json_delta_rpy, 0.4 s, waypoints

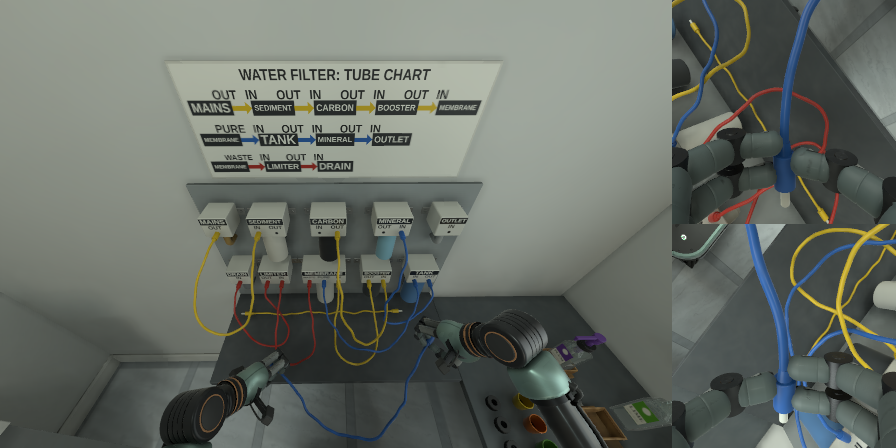R 366 -228 265, 31 26 -91, 65 65 41, 6, tips 0 -12 130, 12 10 131, -12 12 131. L 325 148 208, 51 -34 -79, -53 60 -60, 5, tips 0 13 130, 12 -9 131, -12 -11 132. Base. Head 0 41. Camera 136 2 861, 75 0 -66, 0 -100 0

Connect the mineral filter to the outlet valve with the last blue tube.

{"right": {"position": {"x": 0.0, "y": -0.4, "z": -0.3}, "rotation": {"roll": 0.1, "pitch": 0.0, "yaw": 0.0}, "grip": 0.00, "thumb": {"thumb_x": 0.0, "thumb_y": 17.6, "thumb_z": -12.6}, "index": {"index_x": 0.0, "index_y": -13.1, "index_z": -8.1}, "middle": {"middle_x": 0.0, "middle_y": -15.9, "middle_z": -9.1}}, "left": {"position": {"x": -0.2, "y": -0.6, "z": 0.2}, "rotation": {"roll": -0.1, "pitch": 0.1, "yaw": 0.0}, "grip": 0.00, "thumb": {"thumb_x": 0.0, "thumb_y": -18.5, "thumb_z": -13.5}, "index": {"index_x": 0.0, "index_y": 13.6, "index_z": -9.5}, "middle": {"middle_x": 0.0, "middle_y": 17.5, "middle_z": -10.5}}, "base": {"forward": -18.7, "left": -70.8, "turn_left": 0.0}, "head": {"pan": 0.0, "tilt": 0.1}}
